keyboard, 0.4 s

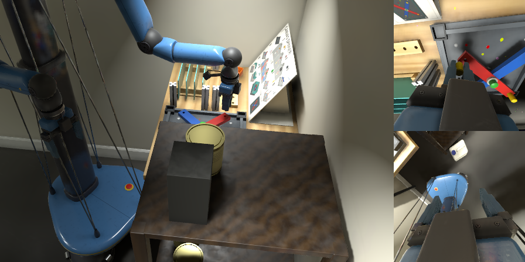R -403 853 830, 12 99 -8, -55 0 -84, 94. L 141 922 1130, 0 100 1, -37 1 -93, 18. Base. Camera 1043, 2 69 73, 100 -2 0

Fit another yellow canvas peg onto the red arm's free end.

L> a4 f3 s14 q1 x9
